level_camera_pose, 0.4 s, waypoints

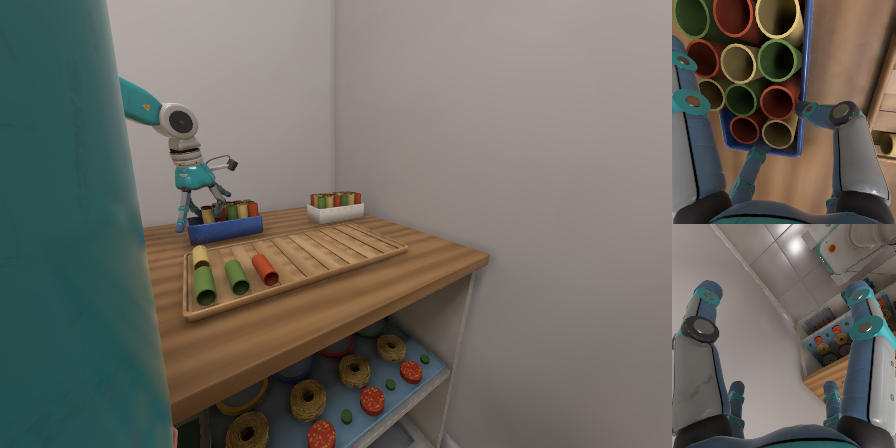R 400 -129 6, 0 100 0, -64 0 77, 126, tips 0 -73 123, 72 0 123, 0 72 123, -72 0 123. L -326 142 554, 3 97 24, 98 1 -17, 33, tips 0 23 123, 93 0 111, 0 -23 123, -92 0 112. Base. Head 50 17. Camera 218, 0 30 96, 100 0 0
R600468252500600500436500577126t500500500i500500500m500500500r500500500 L419535388503597524598501483033t500500500i500500500m500500500r500500500 B500500500 E500500

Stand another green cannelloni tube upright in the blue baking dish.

L418533389503597524598501483033t500499500i502500498m500499500r496500497 E499500
